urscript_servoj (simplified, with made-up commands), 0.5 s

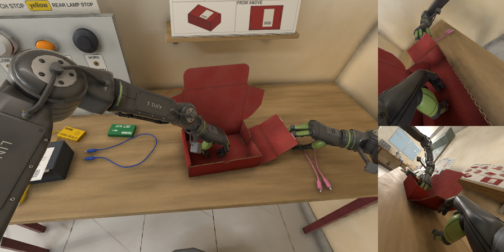R joints 13 58 -8 62 139 -82 -97, 439 -413 45, 30 59 -75, 34 67 66, 44, tips 15 18 124, 23 75 125, 6 77 125, -10 40 66, -22 39 60. L joints 101 -4 -133 78 -29 19 133, 440 -136 15, -3 -1 -100, -8 100 -1, 29, tips 16 -26 122, 24 -70 124, 6 -70 123, -10 -41 64, -21 -39 58. Torso joints 399. Base. Camera 97 -11 547, 67 -7 -74, -11 -99 0
right: servoj([0.2186, 1.0198, -0.1384, 1.0797, 2.4296, -1.4232, -1.6913])
right: rq_move(139)
right: set_thumb([0.015, 0.018, 0.124])
right: set_index([0.023, 0.075, 0.125])
right: set_middle([0.006, 0.077, 0.125])
right: set_ring([-0.010, 0.040, 0.066])
right: set_little([-0.022, 0.039, 0.060])
left: servoj([1.7652, -0.0621, -2.3173, 1.3687, -0.5064, 0.3335, 2.3153])
left: rq_move(179)
left: set_thumb([0.016, -0.026, 0.122])
left: set_index([0.024, -0.070, 0.124])
left: set_middle([0.006, -0.070, 0.123])
left: set_ring([-0.010, -0.041, 0.064])
left: set_little([-0.021, -0.039, 0.058])
set_torso([0.399])
set_base([0.000, 0.000, 0.0000])

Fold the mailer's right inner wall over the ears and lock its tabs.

right: servoj([0.6062, 0.8270, -0.3341, 0.7300, 2.2910, -1.8284, -1.8046])
right: rq_move(237)
right: set_thumb([0.017, 0.043, 0.118])
right: set_index([0.022, 0.062, 0.123])
right: set_middle([0.005, 0.065, 0.122])
right: set_ring([-0.010, 0.040, 0.063])
right: set_little([-0.021, 0.039, 0.057])
left: servoj([1.7357, -0.0716, -2.3354, 1.3537, -0.5141, 0.3336, 2.3084])
left: rq_move(145)
left: set_thumb([0.015, -0.019, 0.124])
left: set_index([0.024, -0.075, 0.125])
left: set_middle([0.006, -0.075, 0.124])
set_base([0.000, 0.000, 0.0001])
